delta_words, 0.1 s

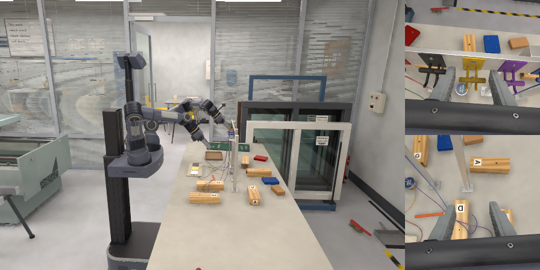R 41 511 1581, 66 75 5, 8 0 -100, 49. L 196 471 1874, 72 70 -4, -5 -1 -100, 49. Base. Camera 1637, 0 27 96, 100 -1 0

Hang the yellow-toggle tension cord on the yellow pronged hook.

R right 0 L left 11 up 14 away 2 tipaway 0 B500500500
